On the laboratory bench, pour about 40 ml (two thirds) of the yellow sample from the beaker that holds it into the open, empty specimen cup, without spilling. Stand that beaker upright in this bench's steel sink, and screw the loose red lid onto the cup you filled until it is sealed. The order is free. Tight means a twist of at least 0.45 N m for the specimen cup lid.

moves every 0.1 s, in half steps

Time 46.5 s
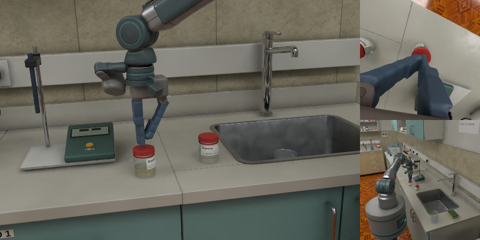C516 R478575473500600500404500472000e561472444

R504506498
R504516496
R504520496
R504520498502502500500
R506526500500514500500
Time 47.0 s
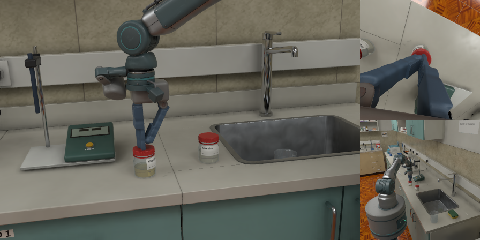C516 R478577472499600500404500473000e560473444

R506534498500526500500
R508540498500538498500
R508546498500548498500
R508550498500552498500
R510552497500552496500
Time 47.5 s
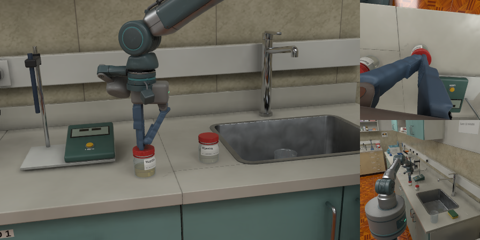C516 R478577472498600500400498508000e560474444

R510552497498544496500
R510552497498534496500
R510552497500522496500
hold
hold
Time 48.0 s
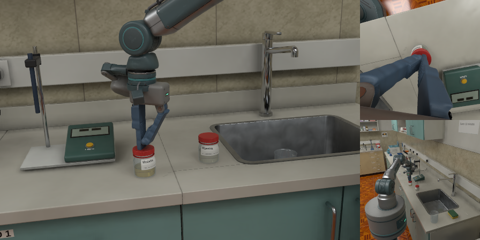C516 R478578472497600501405497531000e560474444

R512558497498512494500
R512562495498522494500
R514566495498530494500
R514568495498536494500
R514570495496540494500
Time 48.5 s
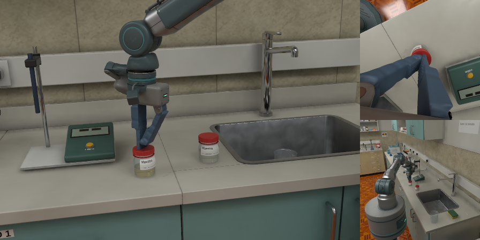C516 R477578472497600501413496548000e560474444

R514570495496540494500
R514570495496534492500
R514570493496528492500
hold
R516570493496508494500
